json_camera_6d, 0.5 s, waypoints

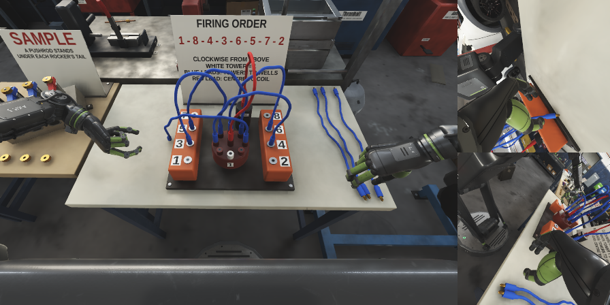R 353 75 492, 0 54 84, -100 1 0, 40, tips 15 19 124, 24 75 126, 6 75 125, -10 40 66, -21 39 60. L -302 -38 620, 82 -4 57, -27 -91 32, 46, tips 15 -16 124, 24 -77 125, 6 -78 125, -10 -40 66, -21 -39 60. Base. Head 0 57. Camera 1428, 0 -54 -84
{"right": {"position": [0.353, 0.075, 0.492], "rotation": [0.006, 0.844, -0.536, -1.000, 0.007, 0.000], "gripper": 0.040, "thumb": [0.015, 0.019, 0.124], "index": [0.024, 0.075, 0.126], "middle": [0.006, 0.075, 0.125], "ring": [-0.010, 0.040, 0.066], "little": [-0.021, 0.039, 0.060]}, "left": {"position": [-0.302, -0.038, 0.620], "rotation": [-0.508, 0.414, 0.755, -0.269, -0.909, 0.317], "gripper": 0.046, "thumb": [0.015, -0.016, 0.124], "index": [0.024, -0.077, 0.125], "middle": [0.006, -0.078, 0.125], "ring": [-0.010, -0.040, 0.066], "little": [-0.021, -0.039, 0.060]}, "base": [0.000, 0.000, 0.000], "head": [0.000, 0.999]}

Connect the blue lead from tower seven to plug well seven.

{"right": {"position": [0.354, 0.075, 0.493], "rotation": [0.006, 0.844, -0.537, -1.000, 0.006, -0.001], "gripper": 0.040, "thumb": [0.015, 0.018, 0.124], "index": [0.024, 0.075, 0.126], "middle": [0.006, 0.074, 0.125], "ring": [-0.010, 0.040, 0.066], "little": [-0.021, 0.039, 0.060]}, "left": {"position": [-0.266, -0.056, 0.636], "rotation": [-0.457, 0.197, 0.867, -0.088, -0.980, 0.177], "gripper": 0.046, "thumb": [0.015, -0.016, 0.124], "index": [0.024, -0.077, 0.125], "middle": [0.006, -0.078, 0.125], "ring": [-0.010, -0.040, 0.066], "little": [-0.021, -0.039, 0.060]}, "base": [0.000, 0.000, 0.000], "head": [0.000, 0.999]}
